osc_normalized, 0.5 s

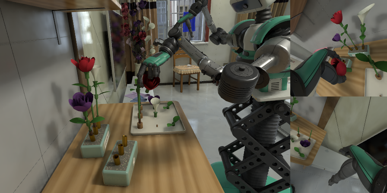R 403 -280 415, 0 0 -100, 100 0 0, 96, tips 15 -12 123, 21 106 124, 4 106 125, -13 107 122, -28 104 102. L 536 265 259, 15 12 -98, -66 -73 -19, 54, tips 16 -9 124, 24 -75 125, 6 -82 125, -10 -43 56, -22 -42 51. Base. Camera 403 986 472, 19 -92 -34, -98 -18 -4

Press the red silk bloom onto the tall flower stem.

[0.000, 0.000, 0.000, 0.000, 0.000, 0.000, -1.00, 0.000, 0.000, 0.000, 0.000, 0.000, 0.000, 0.000, 0.000, 0.000, 0.000, 0.000, 0.000, 0.000, 0.000, 0.000, 0.134, -0.150, 0.195, 0.256, 0.296, 0.116, 0.17, 0.000, 0.000, 0.000, 0.000, 0.000, 0.000, 0.000, 0.000, 0.000, 0.000, 0.000, 0.000, 0.000, 0.000, 0.000, 0.000, 0.000, 0.000]
